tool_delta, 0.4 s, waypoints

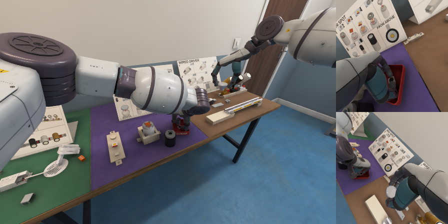R 284 226 600, 1 100 0, -82 1 58, 41, tips 22 27 153, 33 89 154, 9 89 154. L 64 455 524, 0 100 0, 61 0 -79, 9, tips 25 -35 134, 27 -74 136, 9 -55 80. Base. Camera 1261, 0 56 83, 100 0 0

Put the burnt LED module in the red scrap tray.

R500500500500500500485t501510498i499494499m500496498 L500500500500500500506t500503500i499493500m500501508 B500500500
